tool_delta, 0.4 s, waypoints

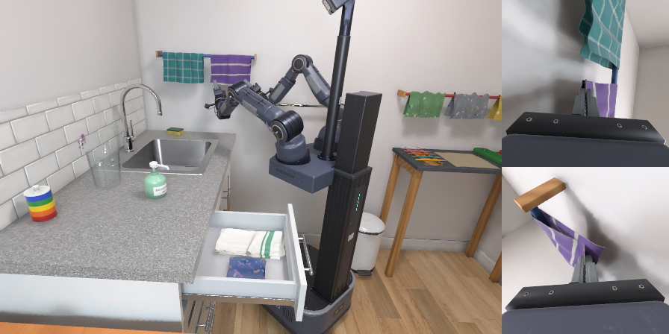R -27 194 1819, -66 -56 50, 2 65 76, 2. L -217 205 1819, -30 -72 62, -2 -65 -76, 2. Base. Camera 1451, 1 39 92, 100 -3 0

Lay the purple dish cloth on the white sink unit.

R481378463467500530501 L500626464543500515501 B500500500
